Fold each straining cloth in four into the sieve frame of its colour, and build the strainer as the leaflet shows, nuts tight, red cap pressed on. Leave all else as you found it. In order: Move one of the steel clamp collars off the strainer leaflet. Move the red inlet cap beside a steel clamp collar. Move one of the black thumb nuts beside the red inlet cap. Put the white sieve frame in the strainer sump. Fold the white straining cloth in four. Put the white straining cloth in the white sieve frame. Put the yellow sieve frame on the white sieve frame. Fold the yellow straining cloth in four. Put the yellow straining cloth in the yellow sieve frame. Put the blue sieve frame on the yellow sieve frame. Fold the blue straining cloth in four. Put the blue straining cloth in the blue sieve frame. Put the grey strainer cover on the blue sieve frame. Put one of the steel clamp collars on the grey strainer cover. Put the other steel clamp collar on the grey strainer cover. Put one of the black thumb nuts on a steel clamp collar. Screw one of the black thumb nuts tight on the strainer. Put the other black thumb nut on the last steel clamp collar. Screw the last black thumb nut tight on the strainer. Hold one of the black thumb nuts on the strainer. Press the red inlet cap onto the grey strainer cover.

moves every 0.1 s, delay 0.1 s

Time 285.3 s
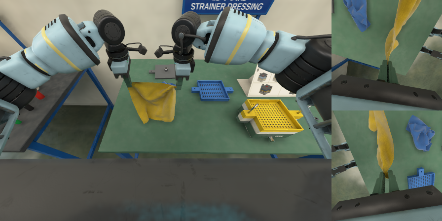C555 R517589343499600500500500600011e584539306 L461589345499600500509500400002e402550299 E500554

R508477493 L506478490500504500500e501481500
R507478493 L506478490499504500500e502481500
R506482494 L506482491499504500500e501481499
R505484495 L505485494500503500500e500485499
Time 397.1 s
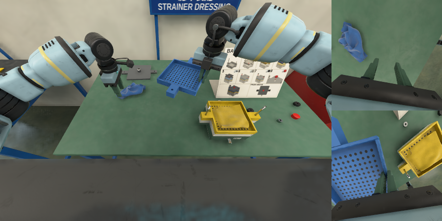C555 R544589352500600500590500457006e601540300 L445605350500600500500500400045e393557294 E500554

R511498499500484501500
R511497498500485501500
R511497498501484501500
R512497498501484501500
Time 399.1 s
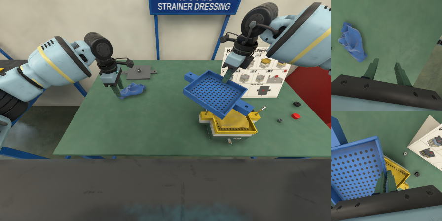C555 R570587350499600499567501575006e617541289 L445605350500600500500500400045e393557294 E500554

R511501499499484501500
R511500500499484500500
R511500500499484500500
R511500500499484501500
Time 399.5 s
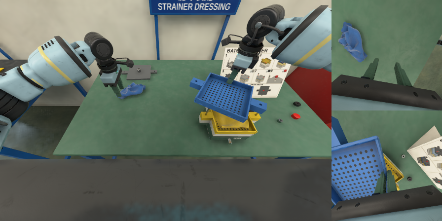C555 R575588349500600499546501589006e619542288 L445605350500600500500500400045e393557294 E500554

R511500500499485501500
R511500500499485500500
R511501500499484500500
R511501500499484500500
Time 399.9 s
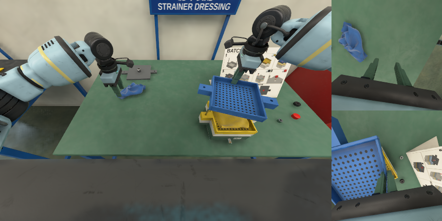C555 R579588350500600498526502597006e621542286 L445605350500600500500500400045e393557294 E500554

R510504499499486500500e503499497
R509508499499488500500e504500495
R505513500499492500500
R502518500
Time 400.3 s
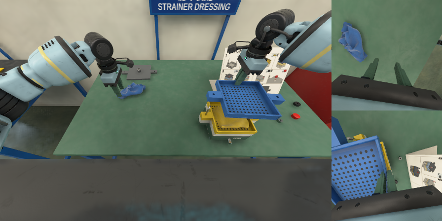C555 R584591350500600498504502600006e623543285 L445605351500600500500500400045e393557294 E500554

R500516499499499500500
R500510499
R500504500
R500501500
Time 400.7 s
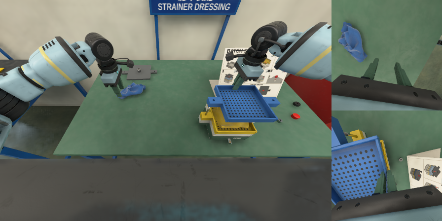C555 R584598350500600498500502600006e623546285 L445605351500600500500500400045e393557294 E500554

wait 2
R500499499
R500500499
R500501500
R500502500
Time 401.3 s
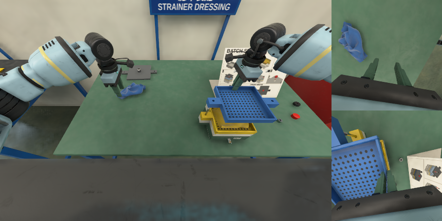C555 R584599350500600498500502600006e623546285 L445605351500600500500500400045e393557294 E500554

R500502500
R500502499
R500501499
hold
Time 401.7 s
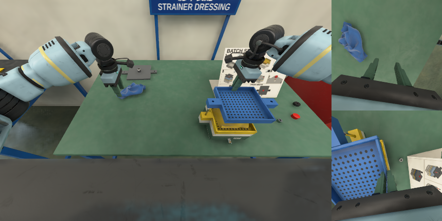C555 R584600350500600498500502600006e623547285 L445605351500600500500500400045e393557294 E500554

R500500500
hold
hold
hold
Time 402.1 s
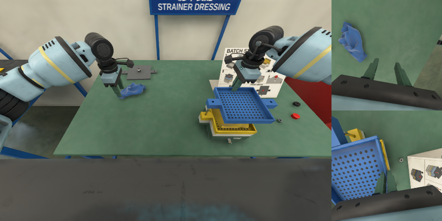C555 R584600350500600498500502600006e623547285 L445605351500600500500500400045e393557294 E500554

hold
R499501499
R499502500
R500502500
R500502499
R500503499
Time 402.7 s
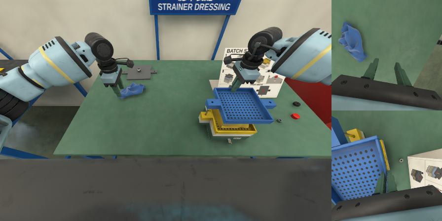C555 R584601350500600498500502600006e623547285 L445605351500600500500500400045e393557294 E500554

R500502499
R500502500
R500502500
R500502500
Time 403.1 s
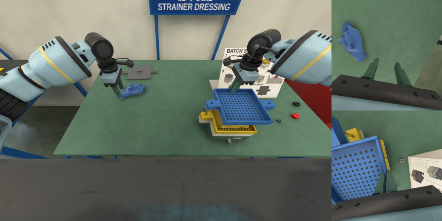C555 R584603350500600498500502600006e623548285 L445605351500600500500500400045e393557294 E500554

R500502499
R500502499
R500502500
R500502500
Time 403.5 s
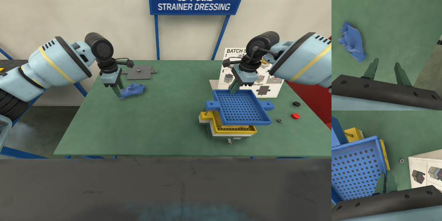C555 R584604350500600498500502600006e623549285 L445605351500600500500500400045e393557294 E500554

R500502499
R500502499
R500502500
R500503500
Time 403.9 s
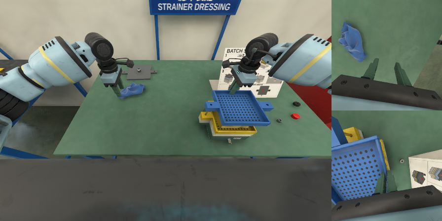C555 R584605350500600498500502600006e623549285 L445605351500600500500500400045e393557294 E500554

R500503499
R499502499
R500501499
R500502500
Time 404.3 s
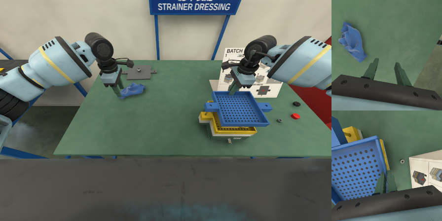C555 R584607350500600498500502600006e623550285 L445605351500600500500500400045e393557294 E500554

R500502500
R500502500
R499502499
R499502499
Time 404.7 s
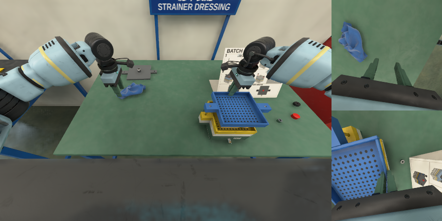C555 R584608350500600498501502600006e623550285 L445605351500600500500500400045e393557294 E500554

R500502500
R500502500
R500503499
R500503499
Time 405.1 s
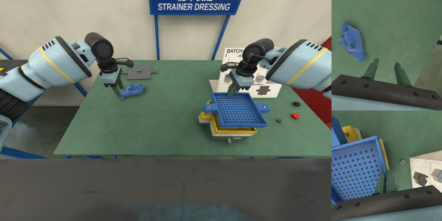C555 R584610350500600498500502600006e623551285 L445605351500600500500500400045e393557294 E500554

hold
hold
hold
R500500500
R499502500
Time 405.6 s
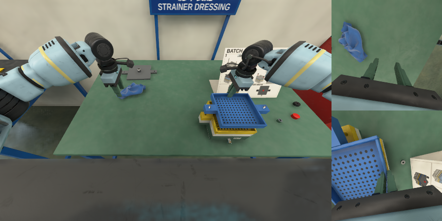C555 R584611350500600498500502600006e623551285 L445605351500600500500500400045e393557294 E500554

R499503499
R500503499
R500503500
R500504500
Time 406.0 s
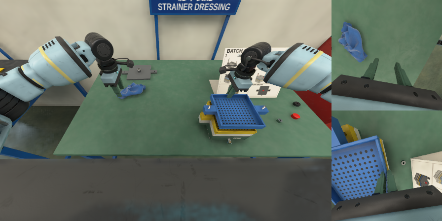C555 R584613350500600498500502600006e623552285 L445605351500600500500500400045e393557294 E500554

R500504500
R500503499
R500503499
R500503499
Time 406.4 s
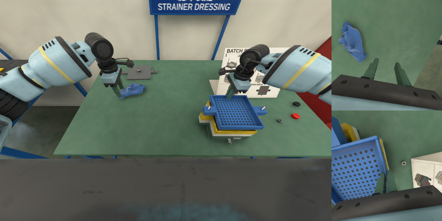C555 R584615350500600498500502600006e622553285 L445605351500600500500500400045e393557294 E500554

R500504500
R499503500
R499503499
R500503499
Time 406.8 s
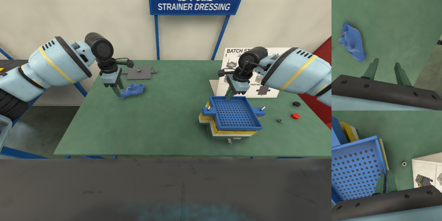C555 R584617350500600498500502600006e622554285 L445605351500600500500500400045e393557294 E500554

R500504500
R500503500
R500503500
R500503499
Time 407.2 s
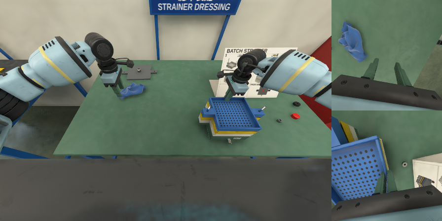C555 R584618350500600498500502600006e622554285 L445605351500600500500500400045e393557294 E500554

R500504499
R500504499
R500503500
R500499500
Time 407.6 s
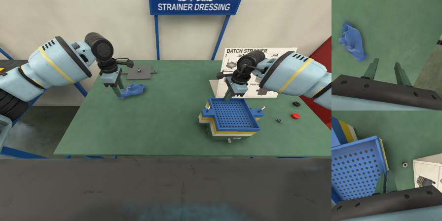C555 R584619350500600498500502600006e622555285 L445605351500600500500500400045e393557294 E500554

hold
hold
hold
hold
hold
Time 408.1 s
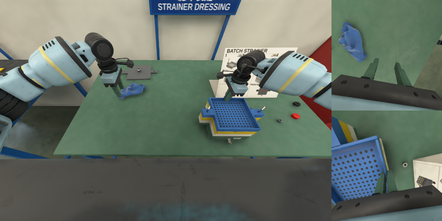C555 R584619350500600498500502600006e622555285 L445605351500600500500500400045e393557294 E500554

R500500499500500500524
hold
R500500500499500500500
R500500500
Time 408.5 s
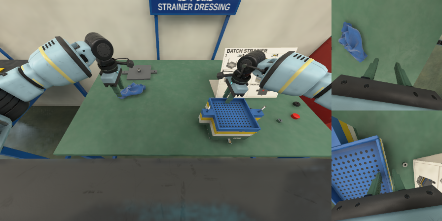C555 R584619350500600498500502600030e622555285 L445605351500600500500500400045e393557294 E500554

hold
hold
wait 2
R500495500
R500488500
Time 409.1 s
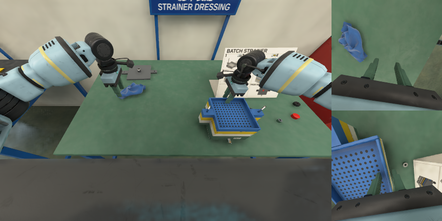C555 R584619350500600498500502600030e622555285 L445605351500600500500500400045e393557294 E500554

R500480500
R499475500
R495470499
R490468498
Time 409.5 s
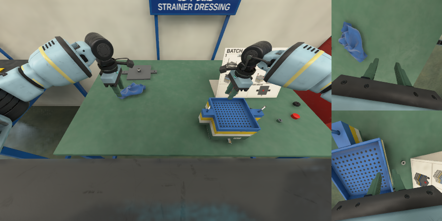C555 R583608350500600498500502600030e623551285 L445605351500600500500500400045e393557294 E500554

R485467497501500500500
R482469497
R483474497501500500500
R486479498
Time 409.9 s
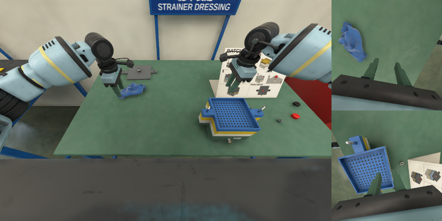C555 R576595349500600500501500600030e621546287 L445605351500600500500500400045e393557294 E500554

R490485498
R493490499
hold
hold
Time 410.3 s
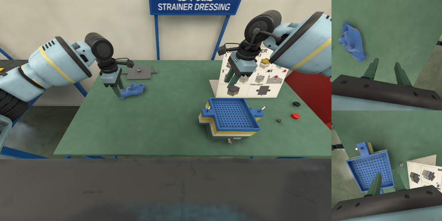C555 R573590348500600500500500600030e620544288 L445605351500600500500500400045e393557294 E500554

hold
B501501500
B503505500
B507511500
B511516500
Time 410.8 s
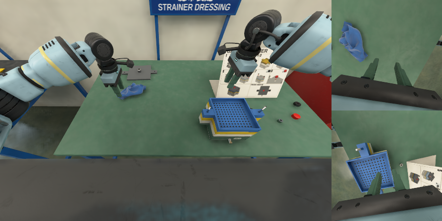C555 R573590348500600500500500600030e619544288 L445605351500600500500500400045e393557294 E500554

B515521500
B517526500
B519529500
B522532500
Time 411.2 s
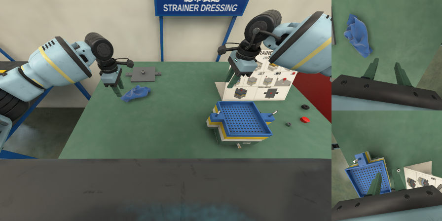C555 R573590348500600500500500600030e621544287 L445605351500600500500500400045e395557293 E500554

B523534501
B524536501
B524536500
B524535500
